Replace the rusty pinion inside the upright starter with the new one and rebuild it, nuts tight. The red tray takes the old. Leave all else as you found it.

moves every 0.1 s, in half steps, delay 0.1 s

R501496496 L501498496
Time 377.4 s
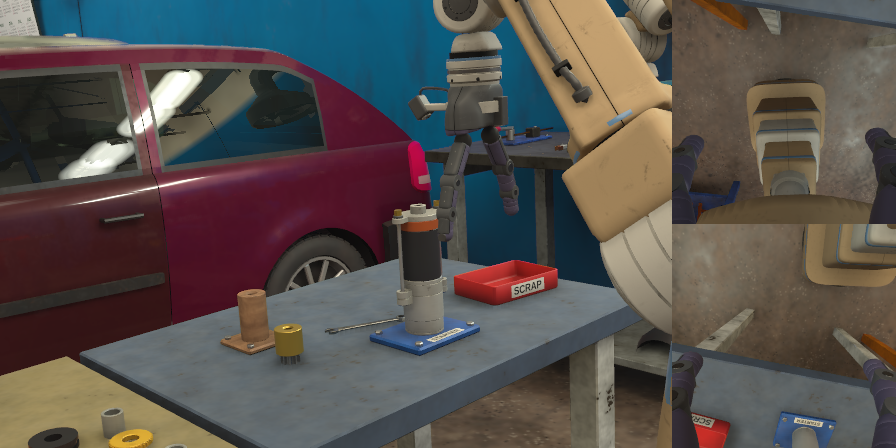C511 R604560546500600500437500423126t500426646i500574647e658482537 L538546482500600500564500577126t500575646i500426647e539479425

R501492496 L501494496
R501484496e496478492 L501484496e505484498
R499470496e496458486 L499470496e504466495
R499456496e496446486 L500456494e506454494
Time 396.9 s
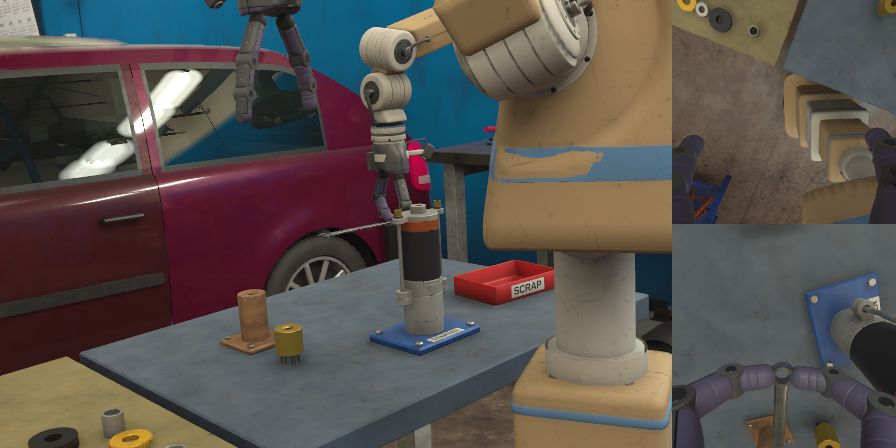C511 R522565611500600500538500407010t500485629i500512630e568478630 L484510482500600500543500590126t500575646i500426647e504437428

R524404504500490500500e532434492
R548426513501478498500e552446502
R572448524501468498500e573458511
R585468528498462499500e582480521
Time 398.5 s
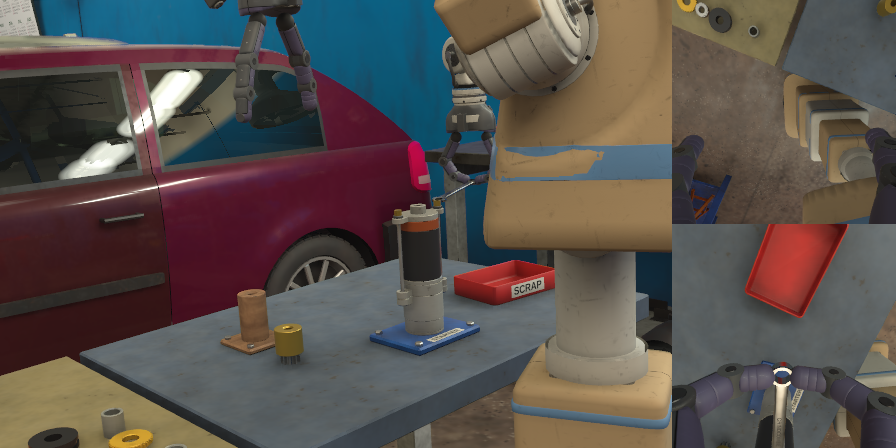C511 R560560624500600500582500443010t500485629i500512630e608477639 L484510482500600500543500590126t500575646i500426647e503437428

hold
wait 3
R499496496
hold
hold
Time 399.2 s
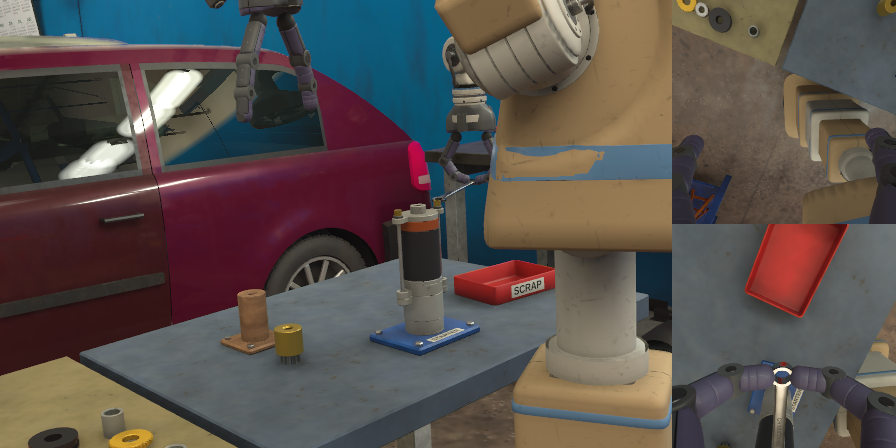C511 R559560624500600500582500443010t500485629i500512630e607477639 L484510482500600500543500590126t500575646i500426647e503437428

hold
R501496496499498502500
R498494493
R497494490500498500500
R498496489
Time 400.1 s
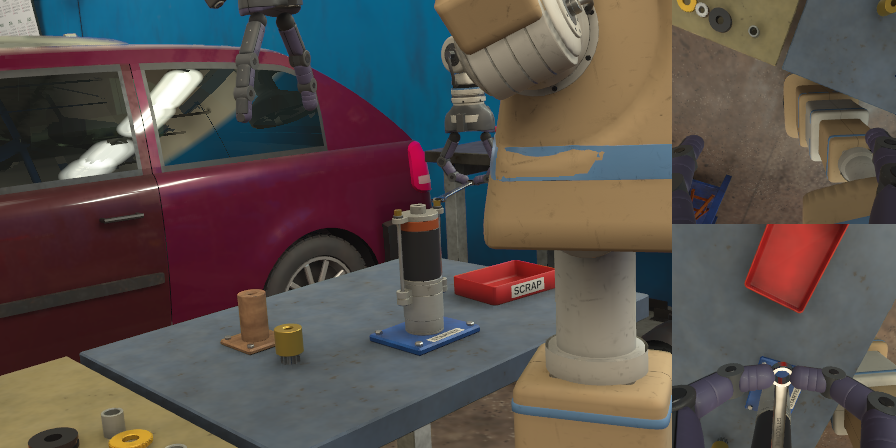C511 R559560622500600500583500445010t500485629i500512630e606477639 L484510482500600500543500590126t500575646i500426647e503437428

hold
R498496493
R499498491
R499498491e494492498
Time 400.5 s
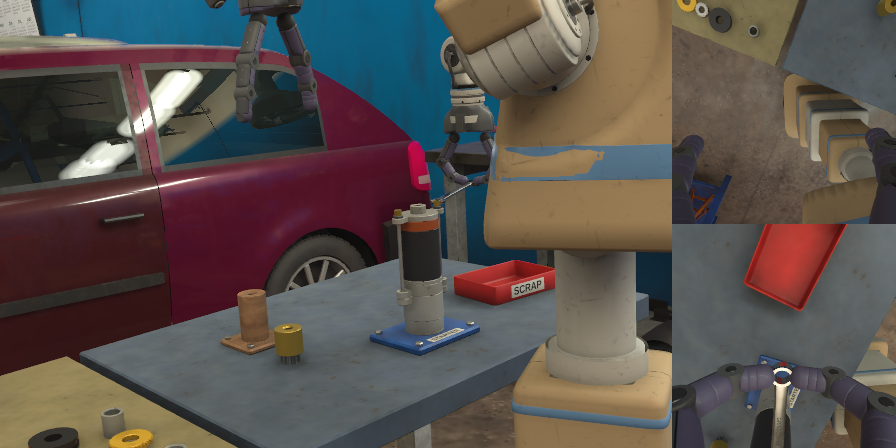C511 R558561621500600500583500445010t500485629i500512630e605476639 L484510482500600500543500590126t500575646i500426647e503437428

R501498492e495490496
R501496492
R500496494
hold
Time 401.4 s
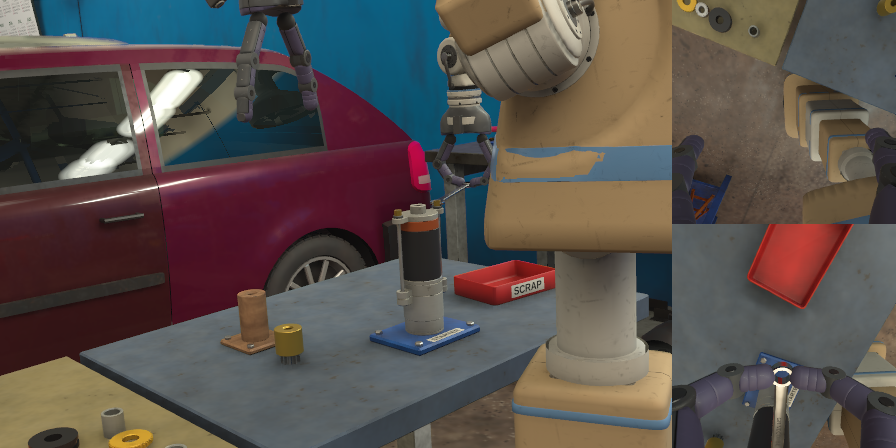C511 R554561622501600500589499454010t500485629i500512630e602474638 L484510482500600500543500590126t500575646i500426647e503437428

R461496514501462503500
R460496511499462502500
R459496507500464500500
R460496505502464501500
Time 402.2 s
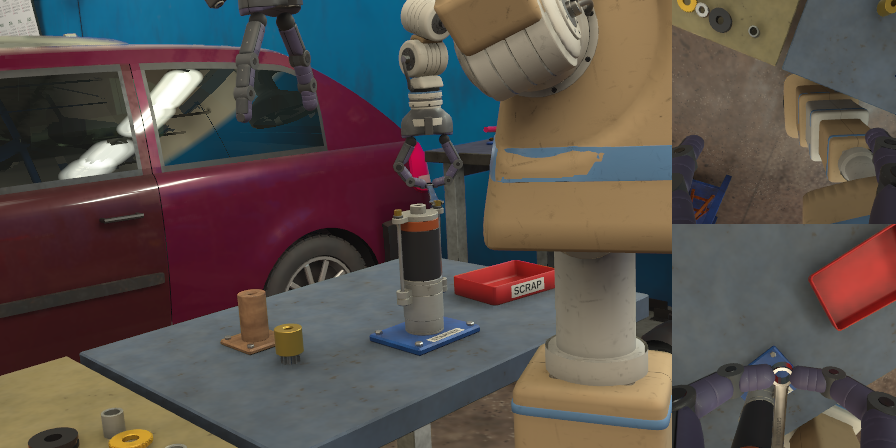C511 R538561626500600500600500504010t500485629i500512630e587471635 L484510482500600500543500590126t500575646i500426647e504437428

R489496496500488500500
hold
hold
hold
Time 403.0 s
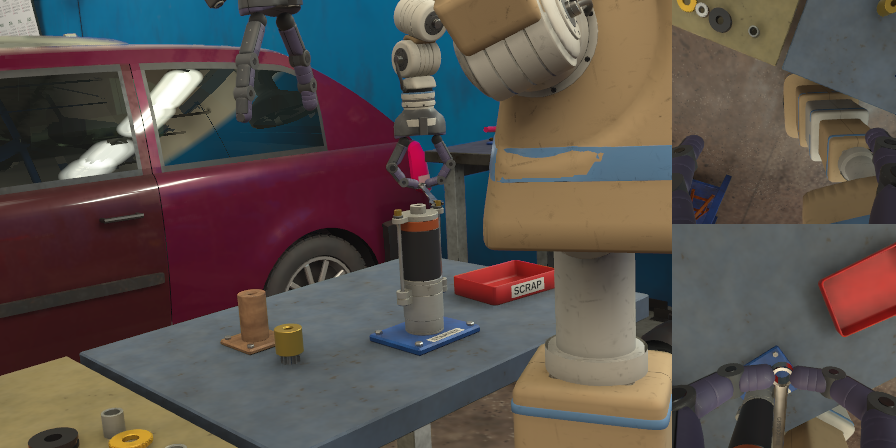C511 R537561626500600500600500506010t500485629i500512630e587471635 L484510482500600500543500590126t500575646i500426647e504437428

hold
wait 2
Rt500517489i500473479
hold
hold
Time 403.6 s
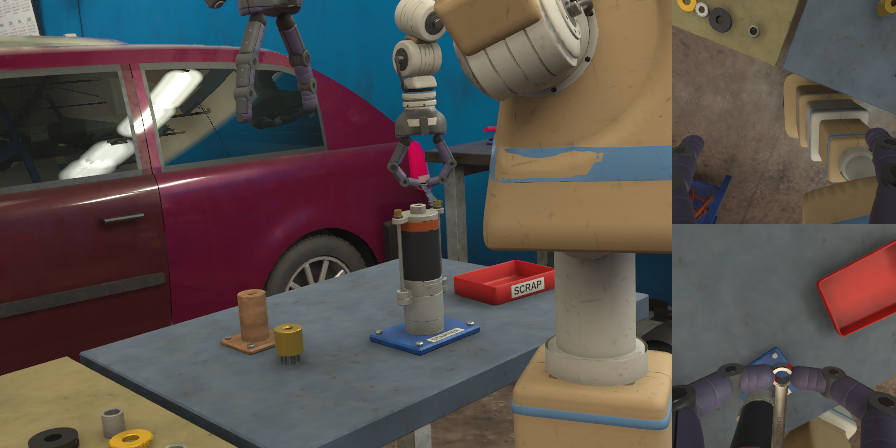C511 R537561626500600500600500506010t500485629i500512630e587471635 L484510482500600500543500590126t500575646i500426647e504437428

R503496499
Re499494497
hold
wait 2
R501496503
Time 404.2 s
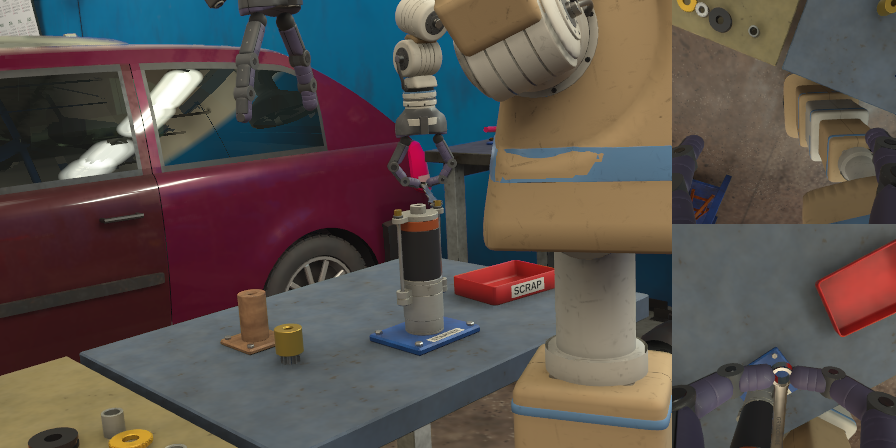C511 R537561627500600500600500505010t500485629i500512630e587470635 L484510482500600500543500590126t500575646i500426647e504437428

R499494508
R498492512
R497488509
R499478504
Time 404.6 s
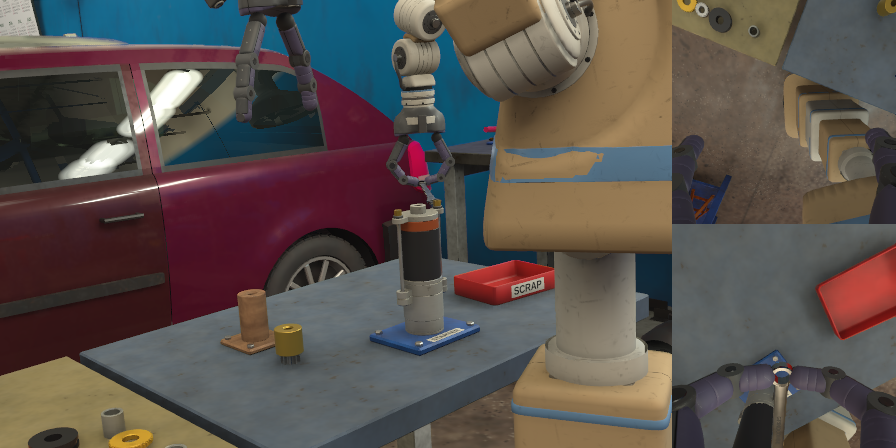C511 R537560629500600500600500506010t500485629i500512630e587470635 L484510482500600500543500590126t500575646i500426647e504437428

R495468496500498500500
R481474487500492500500
R464484475500488500500
R452494468500484500500
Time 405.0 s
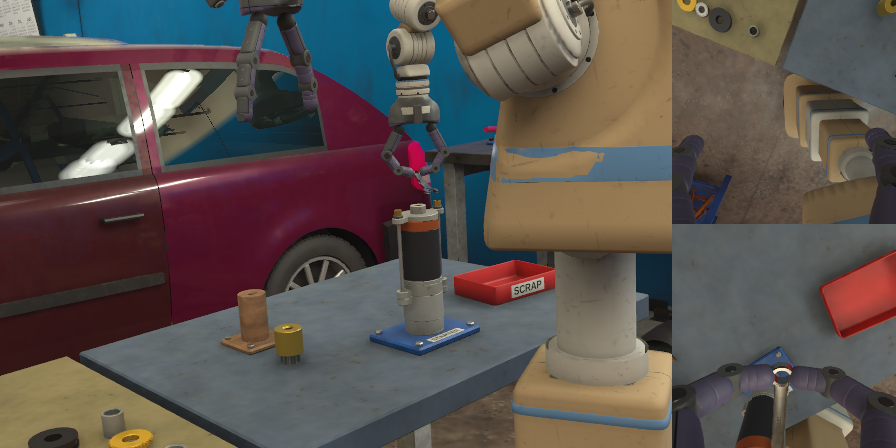C511 R533555627500600500599500510010t500485629i500512630e583467632 L484510482500600500543500590126t500575646i500426647e504437428

R445496463500480500500
R447496464500480500500
R446496466499480502500
R447496464499480502500
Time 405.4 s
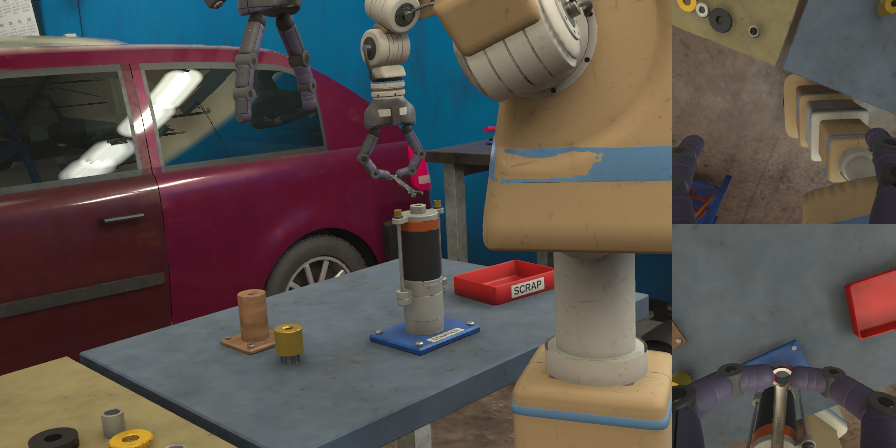C511 R520555620500600500597500525010t500485629i500512630e571466627 L484510482500600500543500590126t500575646i500426647e504437428

R446496466499480502500
R446498466500480500500
R448500467500480500500
R459508473499484502500
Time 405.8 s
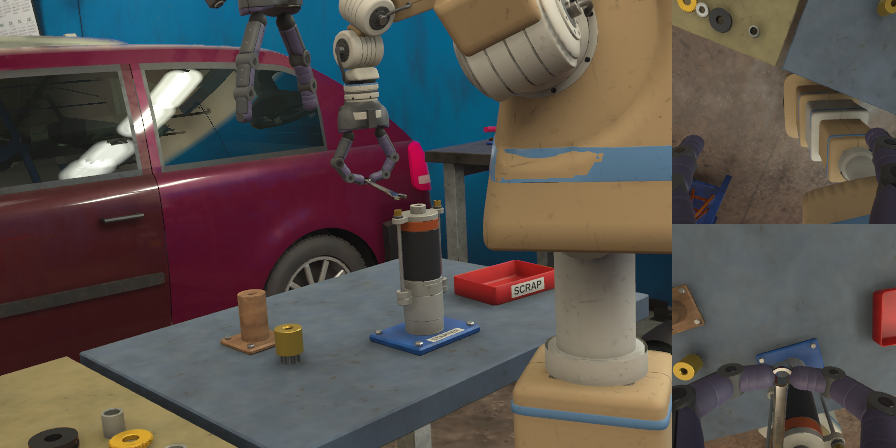C511 R508555613501600500592499539010t500485629i500512630e560467619 L484510482500600500543500590126t500575646i500426647e504437428

R473514480499490502500
R489518490
R499518497
R502510501
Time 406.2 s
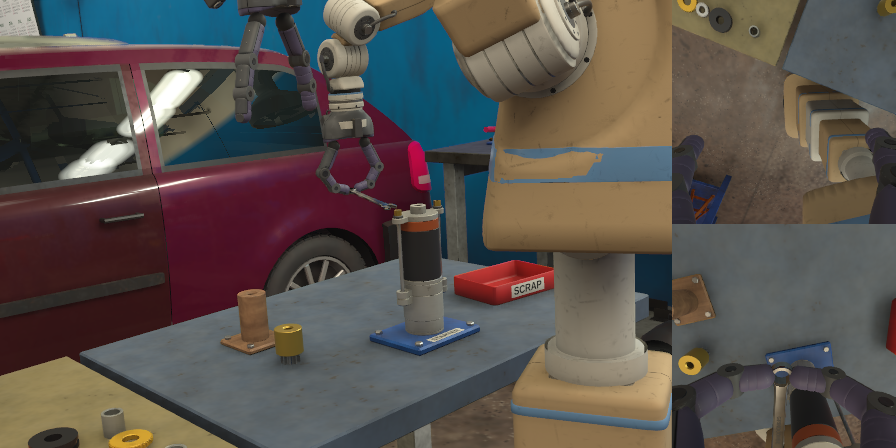C511 R504559610500600500590500544010t500485629i500512630e556469617 L484510482500600500543500590126t500575646i500426647e504437428

hold
R503498499
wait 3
R504496499
hold
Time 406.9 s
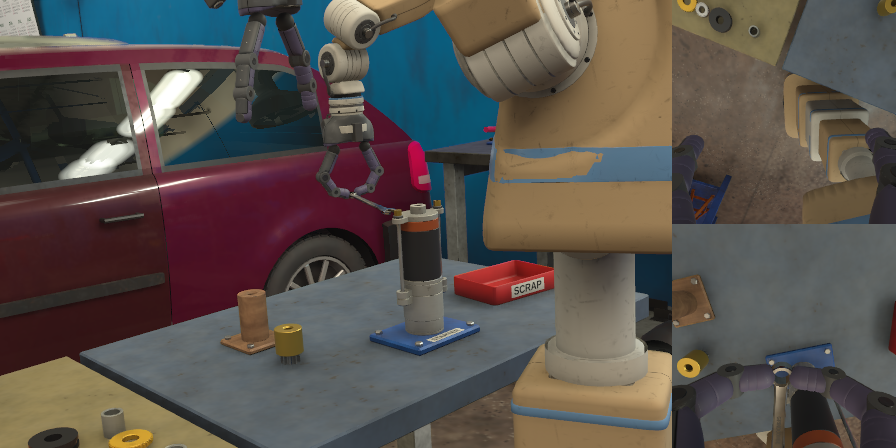C511 R504560610500600500590500543010t500485629i500512630e556470617 L484510482500600500543500590126t500575646i500426647e504437428

hold
R503498499
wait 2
R503496497500498500500
R506492496
R506492494500498500500
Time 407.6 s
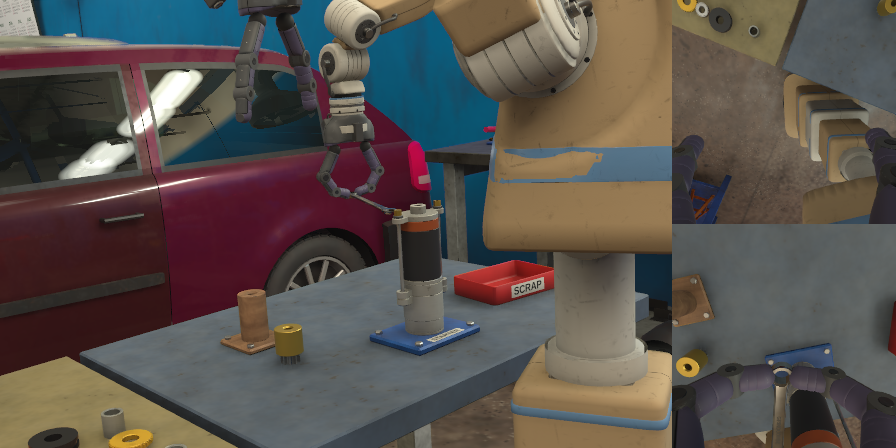C511 R505559610500600500590500544010t500485629i500512630e556469617 L484510482500600500543500590126t500575646i500426647e504437428

R506494494
R506496494
R506498496
R506500496
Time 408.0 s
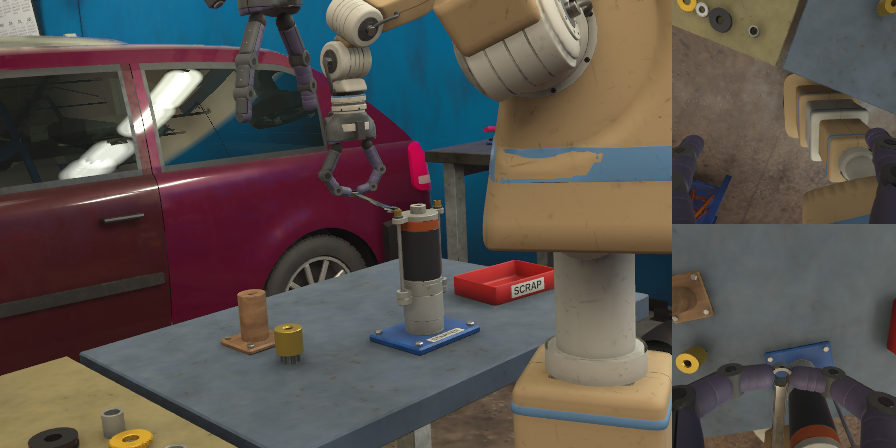C511 R505559609500600500590500545010t500485630i500512630e557469617 L484510482500600500543500590126t500575646i500426647e504437428

R508500494
R508498494
R506498496
R506498496
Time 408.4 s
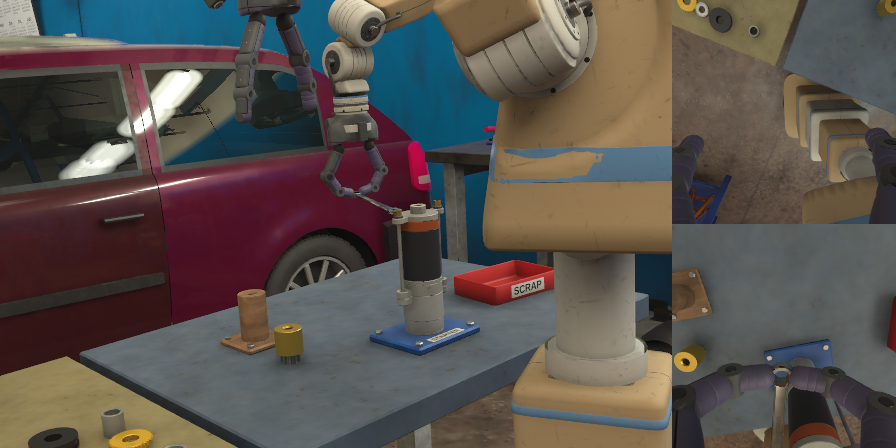C511 R506560608500600500590500544010t500485630i500512630e557469618 L484510482500600500543500590126t500575646i500426647e504437428

R506498494
R506498494
R506498496
R506498496
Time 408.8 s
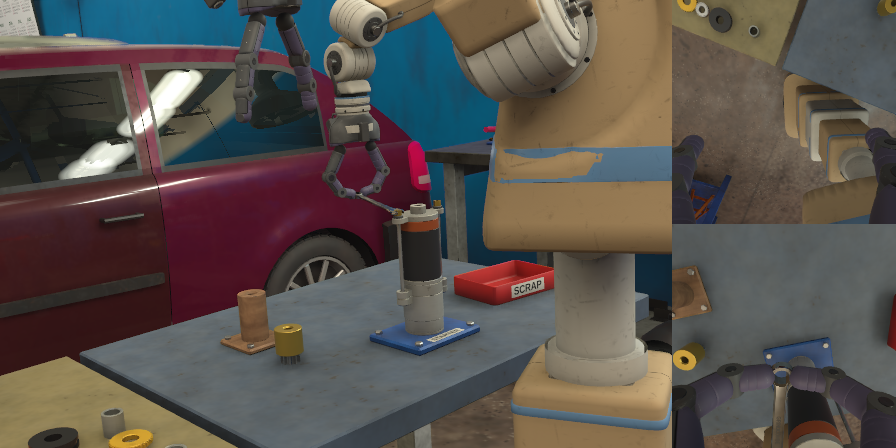C511 R507560607500600500590500544010t500485630i500512630e557469618 L484510482500600500543500590126t500575646i500426647e504437428

hold
hold
R494496494500490500500
R483496488500482500500
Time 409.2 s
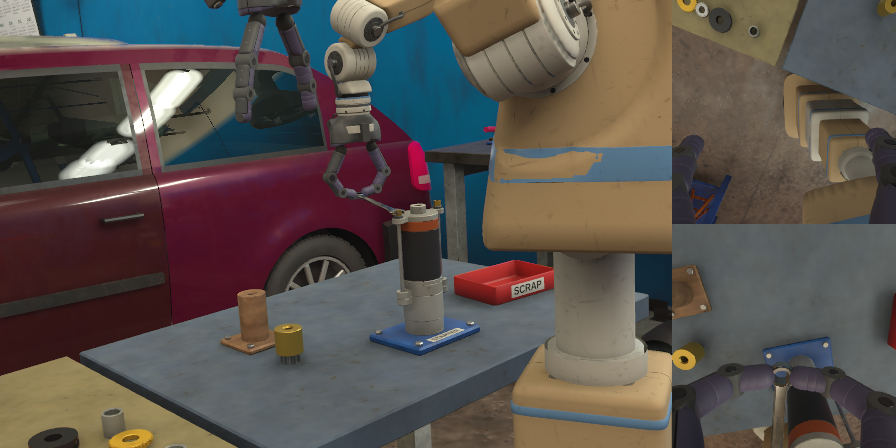C511 R506560607500600500588500547010t500485630i500512630e557469617 L484510482500600500543500590126t500575646i500426647e504437428

R474498482500474500500
R470498477500466500500
R470498472500462500500
R470496470499462502500
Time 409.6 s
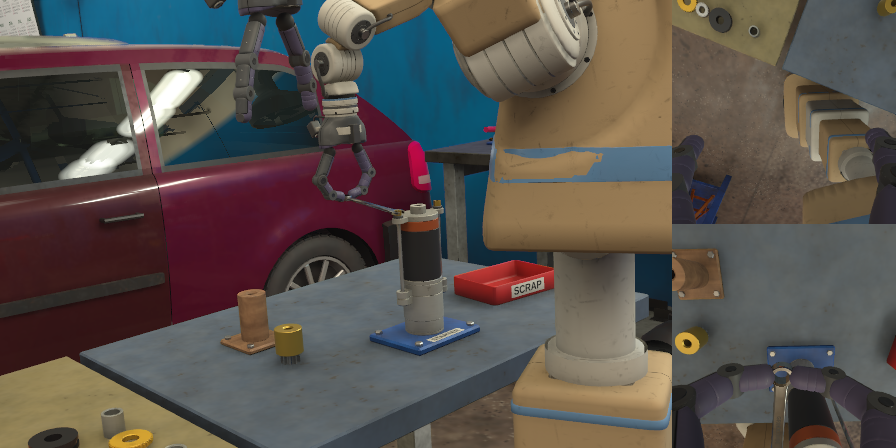C511 R500560603500600500576500566010t500485630i500512630e551469611 L484510482500600500543500590126t500575646i500426647e504437428

R473496467499462502500
R475498468500464500500e473512469
R479498465500464500500
R481498464500464500500
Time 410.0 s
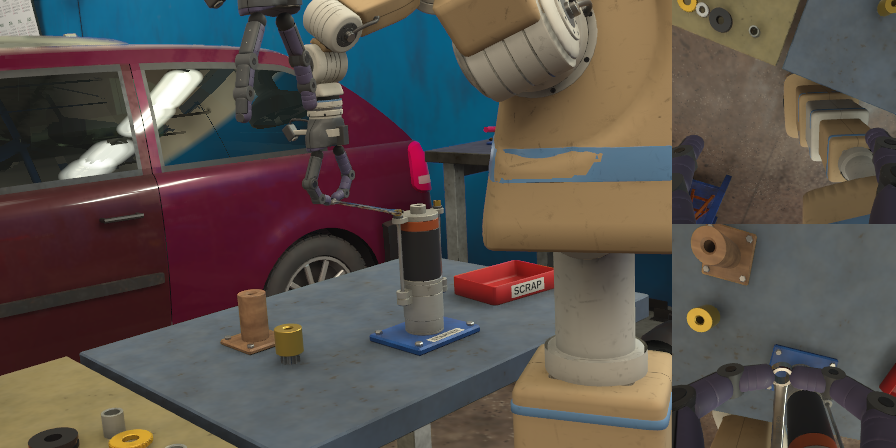C511 R494560596500600500555500584010t500485630i500512630e546470605 L484510482500600500543500590126t500575646i500426647e504437428

R487498470500470500500
R493496478499478502500
R498496489499488502500
hold
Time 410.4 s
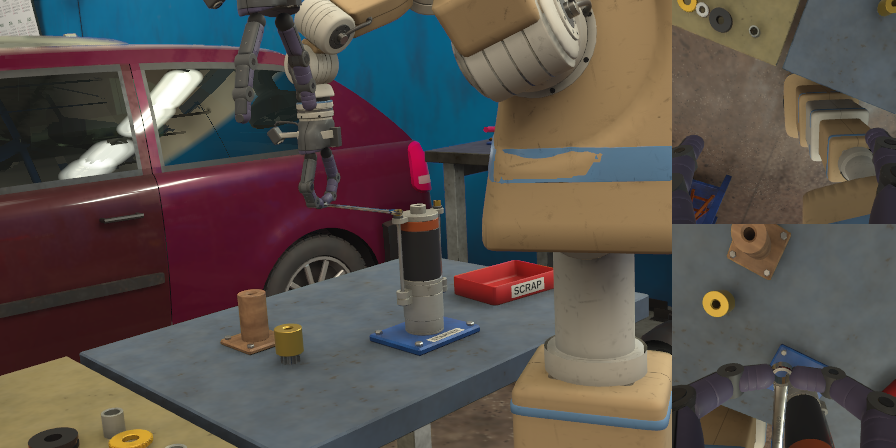C511 R491560591500600500540500592010t500485630i500512630e543470600 L484510482500600500543500590126t500575646i500426647e504437428

R504498499
hold
R504498501
R506498506500504500500
R507496509500510500500
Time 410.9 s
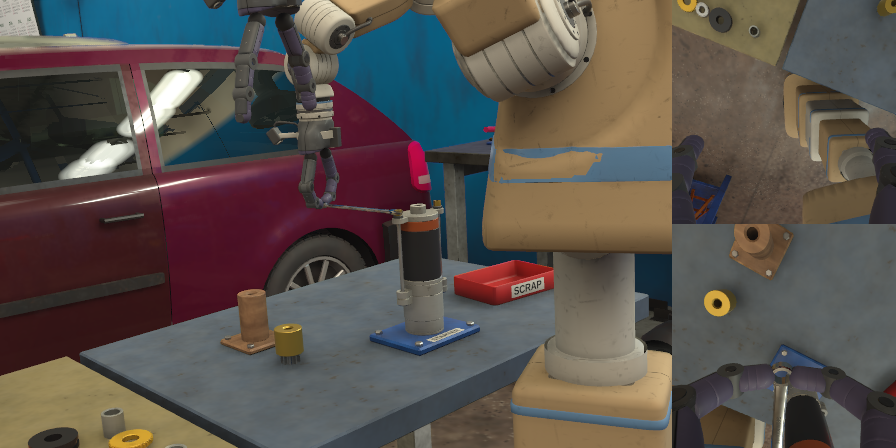C511 R491560591500600500541500591010t500485630i500512630e543470601 L484510482500600500543500590126t500575646i500426647e504437428

R503496510500508500500
R500496506500504500500
hold
R502496501
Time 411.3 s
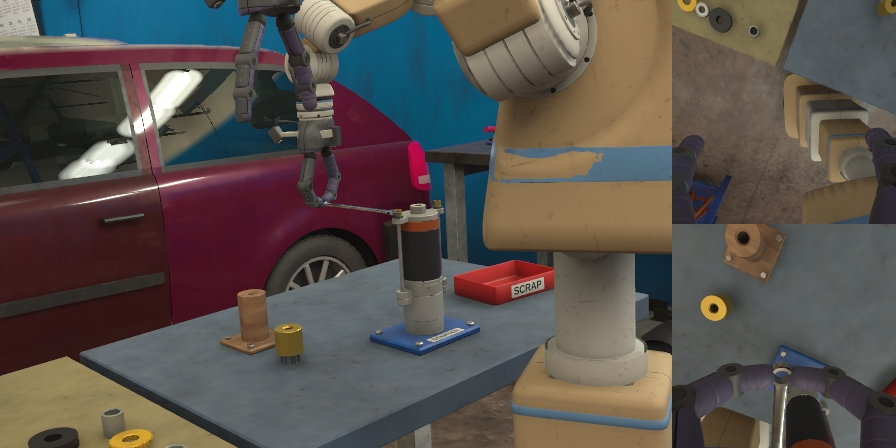C511 R491560593500600500545500589010t500485630i500512630e543470601 L484510482500600500543500590126t500575646i500426647e504437428

hold
hold
R497496501
R490496503
R489492502
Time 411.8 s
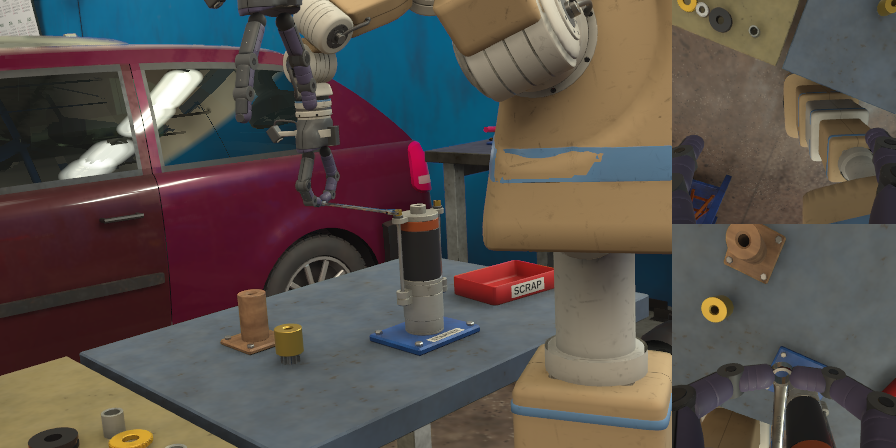C511 R489559593500600500545500590010t500485630i500512630e543470600 L484510482500600500543500590126t500575646i500426647e504437428

R490488503
R497476503500502500500
R504466501500506500500
R508466501500518500500
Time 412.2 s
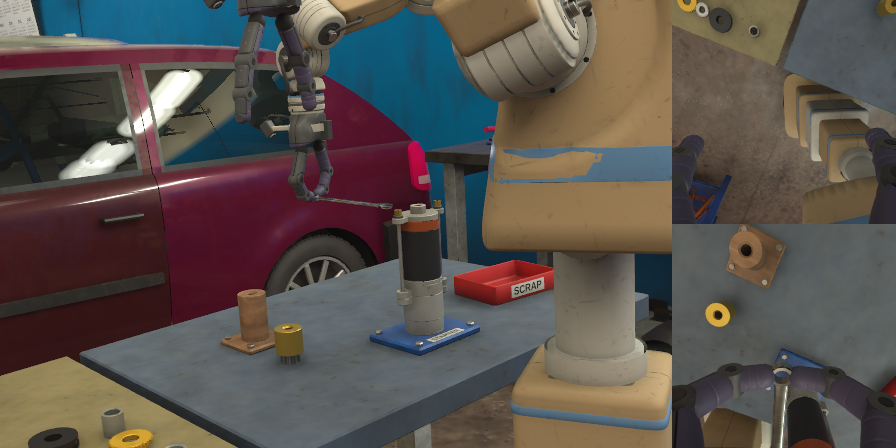C511 R488555594500600500546500589010t500485630i500512630e542469598 L484510482500600500543500590126t500575646i500426647e504437428

R511472504500530500500
R513480507500536500500
R514486507500536500500
R516488508500538500500
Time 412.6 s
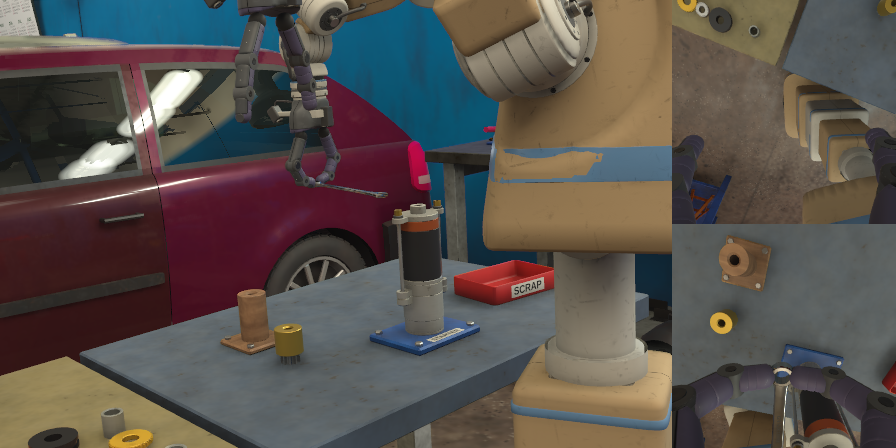C511 R490551595500600500569500572010t500485630i500512630e544467600 L484510482500600500543500590126t500575646i500426647e504437428

R520490509500538500500
R521492507499536497500
R520492509498536499500
R522494510500536500500
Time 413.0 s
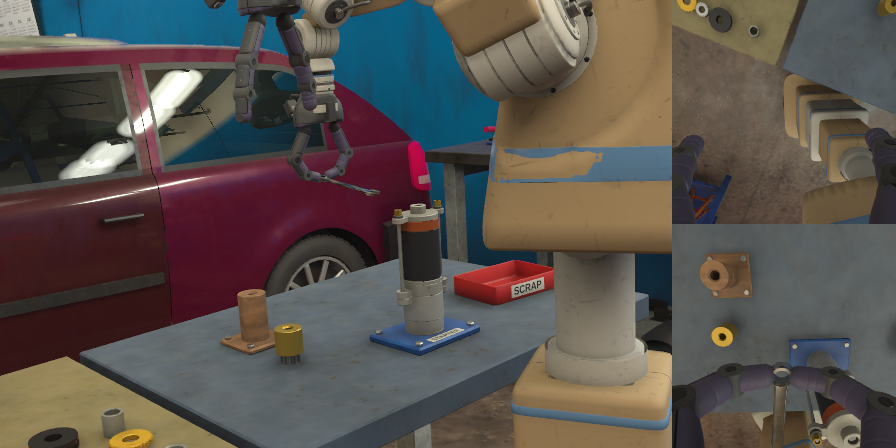C511 R493549597500600500585500553010t500485630i500512630e547467604 L484510482500600500543500590126t500575646i500426647e504437428

R521494512500536500500e512494513
R521496512501538498500e511494510
R522496510501538498500e511498512
R522498510500536500500e514498515
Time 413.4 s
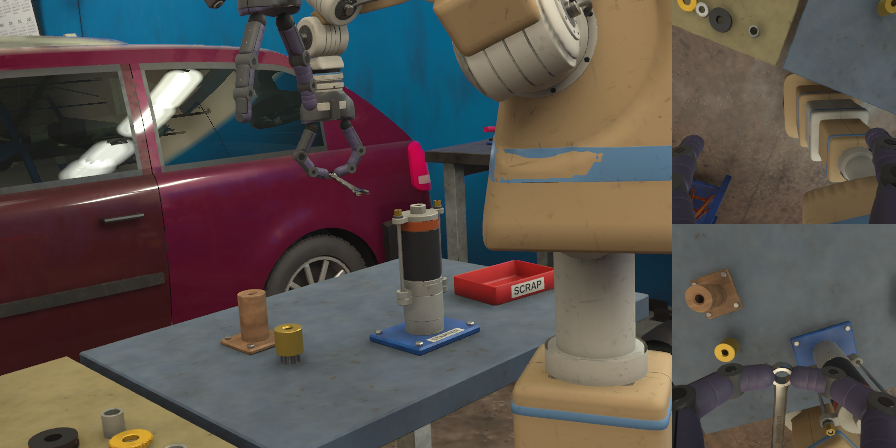C511 R497549599500600500596500528010t500485630i500512630e550466608 L484510482500600500543500590126t500575646i500426647e504437428

R524498511500536500500e514494514
R523496512500538500500
R522496510500536500500
R522498510498536499500
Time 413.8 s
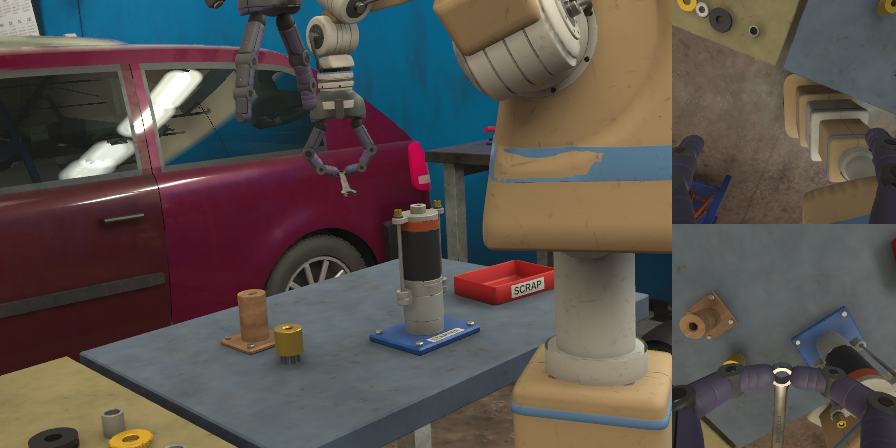C511 R501549602500600500600500501010t500485630i500512630e554465612 L484510482500600500543500590126t500575646i500426647e504437428

R521498512498536499500e512498513
R521498512500536500500e514492509
R522498510500538500500e513496511
R522496510500538500500
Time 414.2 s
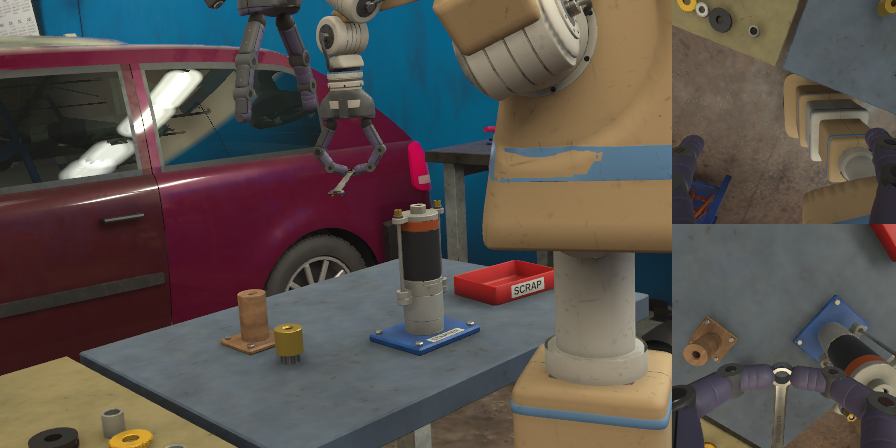C511 R505549604500600500596500473010t500485630i500512630e557464615 L484510482500600500543500590126t500575646i500426647e503437428

R522496510500536500500
R522498510500536500500
R521498512500536500500e513500511
R522498510500536500500e514492507
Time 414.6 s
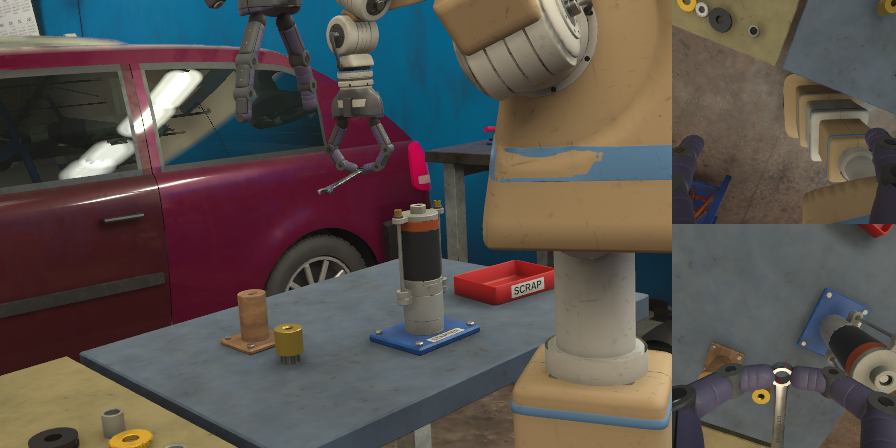C511 R510549607500600500585500448010t500485630i500512630e561465619 L484510482500600500543500590126t500575646i500426647e503437428

R522496510500538500500e514494507
R522498510498538499500
R522498510498536499500
R522500510500536500500
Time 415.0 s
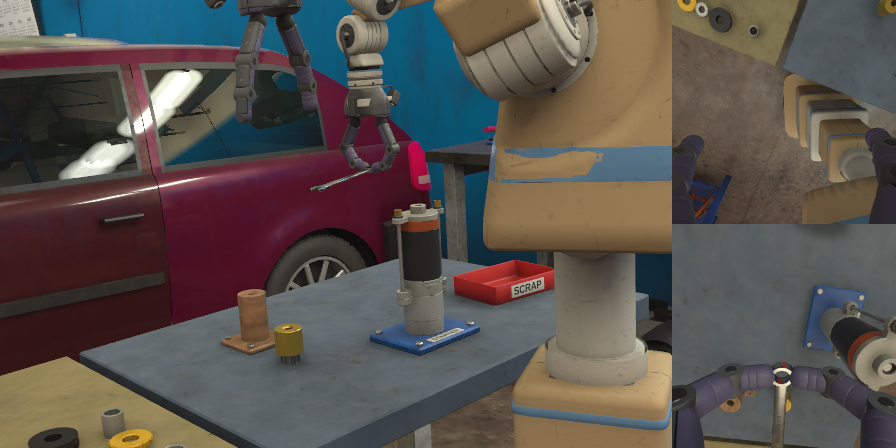C511 R514549609500600500567500426010t500485630i500512630e565464622 L484510482500600500543500590126t500575646i500426647e504437428

R522502510500536500500
R522504510500536500500
R522506510500536500500
R520514509500536500500
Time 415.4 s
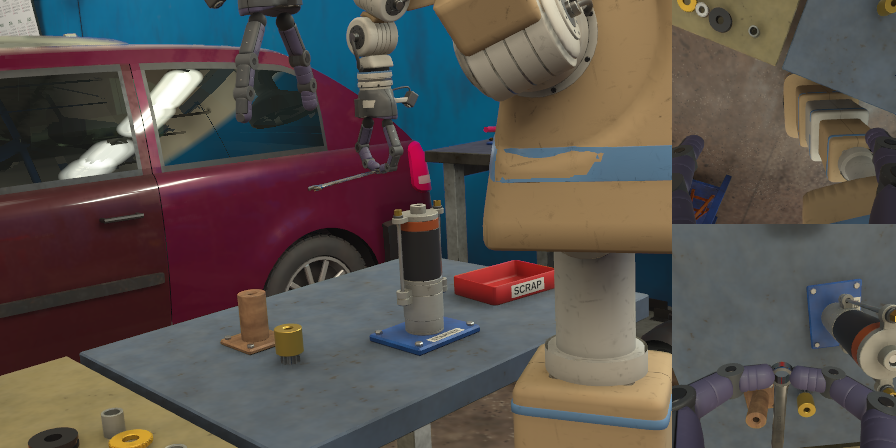C511 R518551612500600500545500411010t500485630i500512630e569466625 L484510482500600500543500590126t500575646i500426647e504437428

R518524509500532500500
R513546505500520500500
R506566502
R503582499
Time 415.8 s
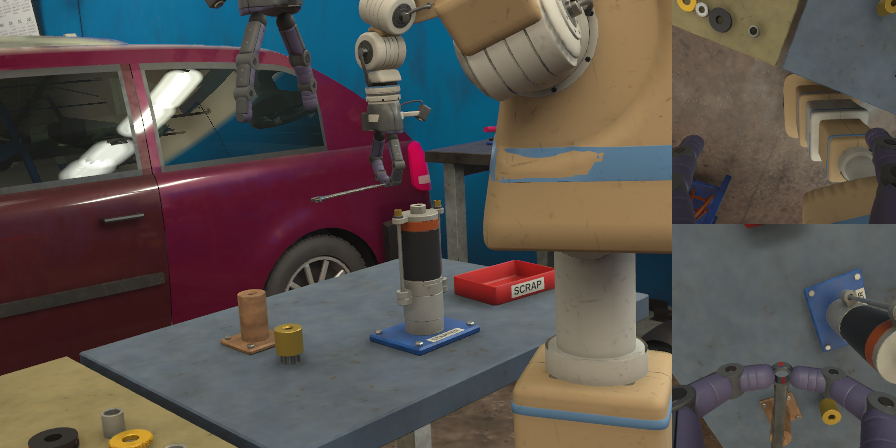C511 R520561613500600500531500405010t500485630i500512630e569473628 L484510482500600500543500590126t500575646i500426647e504437428

R501592498500500500500
R501594498
R503596499
R503594499
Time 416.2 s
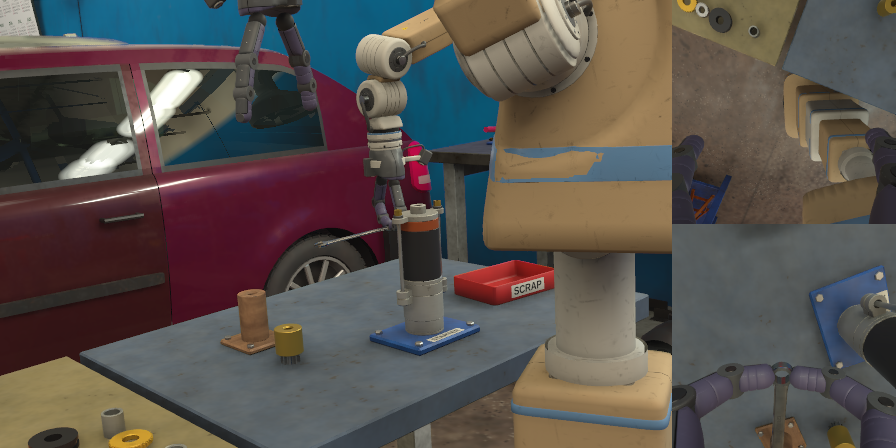C511 R520582614501600500530499405010t500485630i500512630e564485630 L484510482500600500543500590126t500575646i500426647e504437428

R503594499
R503592499
R503586499e477554488
R501572496
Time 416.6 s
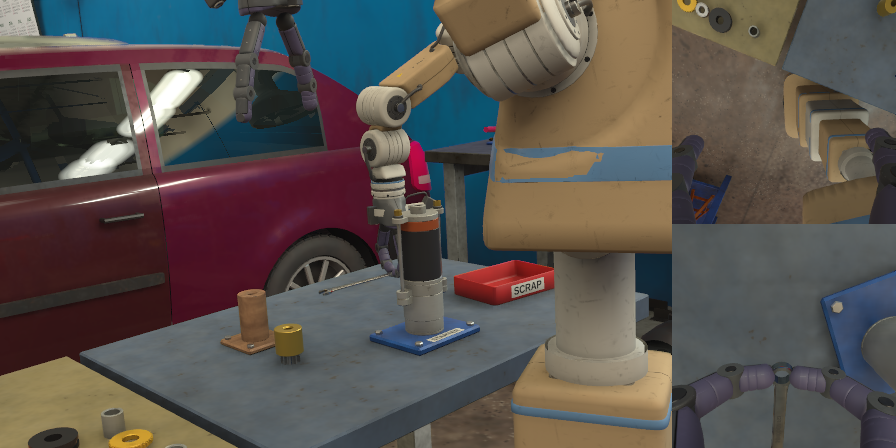C511 R520602614501600500531499405010t500485630i500512630e560498628 L484510482500600500543500590126t500575646i500426647e504437428

R501558498
R503540499
R503526499
hold
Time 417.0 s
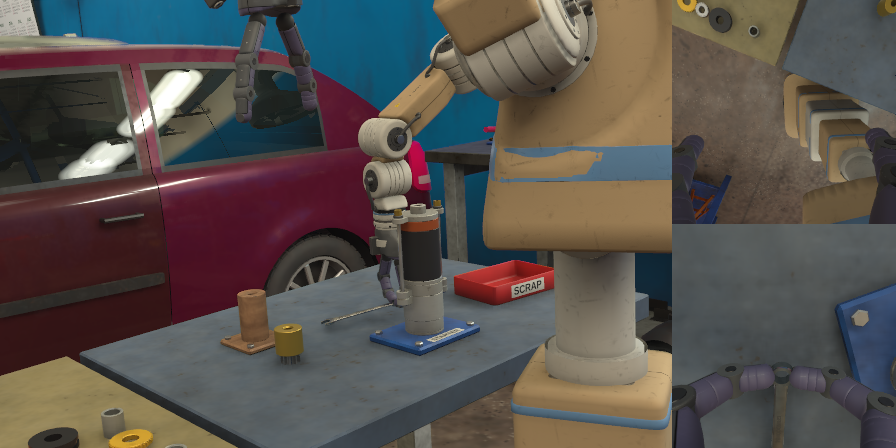C511 R521613613501600500531500405010t500485630i500512630e558505626 L484510482500600500543500590126t500575646i500426647e504437428

R501500498
hold
R503496499
R503496499
R503504499
R501512498
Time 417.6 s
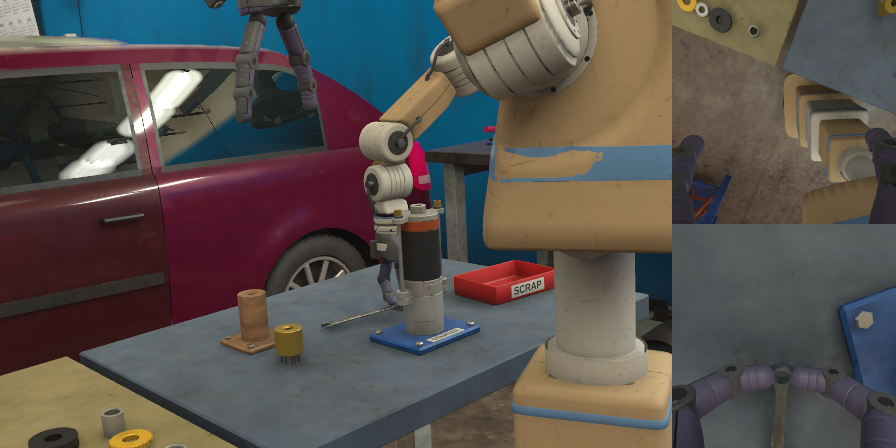C511 R520614613500600500531500405010t500485630i500512630e558506626 L484510482500600500543500590126t500575646i500426647e503437428

R501516498e499522496
R503514499e504524499
R504510499
R503506499
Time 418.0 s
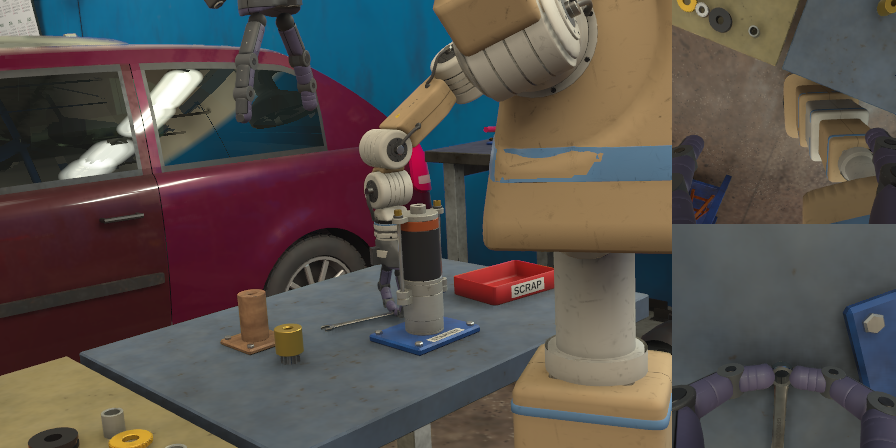C511 R521617613500600500531500405010t500485630i500512630e559510626 L484510482500600500543500590126t500575646i500426647e504437428

R500502500
Rt500517491i500473478
hold
hold
